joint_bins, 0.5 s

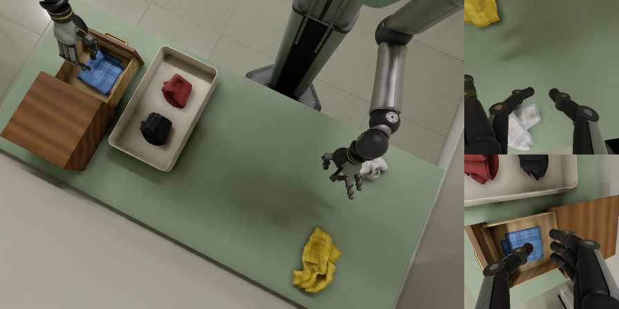R joints 87 89 -112 84 -45 10 93, 463 -618 998, 34 11 -93, 94 -10 33, 27, tips 0 -23 145, 23 21 146, 0 22 147, -23 21 146. L joints -17 -5 14 117 -23 -84 76, 406 272 884, 25 1 -97, -36 -93 -11, 24, tips 0 22 145, 23 -103 129, 0 -20 147, -23 -102 129. Torso joints 909. Base. Camera 622 -5 1783, -12 -6 -99, -46 89 0

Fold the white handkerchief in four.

140 157 114 203 157 104 172 55 128 128 128 128 128 128 128 128 128 128 128 128 132 120 139 126 131 117 126 49 128 128 128 128 128 128 128 128 128 128 128 128 128 128 128 128
